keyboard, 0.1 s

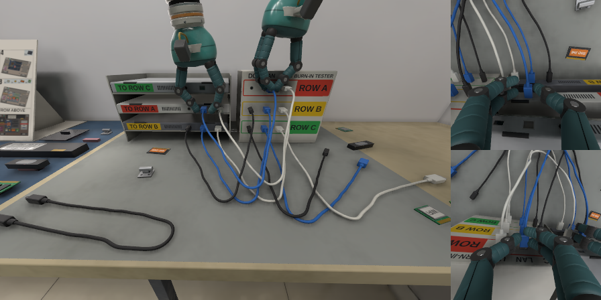R 103 31 366, -9 99 5, -98 -8 -19, 4, tips 0 -15 145, 12 4 144, -12 9 147. L -51 79 367, 10 98 14, -99 8 13, 23, tips 0 21 145, 12 -20 146, -12 -20 147. Base. Head 0 29. Camera 189, 0 48 88, 100 0 0

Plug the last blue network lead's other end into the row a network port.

R> w1 x4 L> x1
